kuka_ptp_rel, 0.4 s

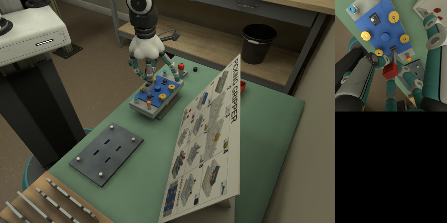R joints -46 30 107 0 43 109, 419 373 156, -1 0 -100, 45 -89 0, 5, tips 0 -11 146, 90 -29 145, 6 8 146, -6 8 146, -94 -31 143. Torso joints 775. Base. Camera 961 76 636, -56 38 -73, 58 82 -2

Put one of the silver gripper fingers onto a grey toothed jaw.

PTP_REL {A1 -0.52, A2 1.36, A3 -1.42, A4 -0.14, A5 0.39, A6 5.17}
GRIP(0.0)
SET_ring({ring_x 1.0, ring_y 0.0, ring_z -0.3})
